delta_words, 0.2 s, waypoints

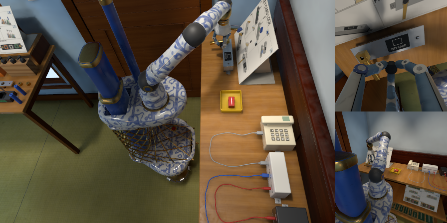R 159 982 1056, -1 100 0, -79 -1 -61, 21, tips 0 -18 146, 16 9 146, -16 9 146. Base. Camera 1097, -14 84 53, 99 16 0

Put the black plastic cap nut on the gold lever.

R right 26 down 1 away 41 ccw 7 tipright 1 close 15t500519490i477488486m524486485 B500500500
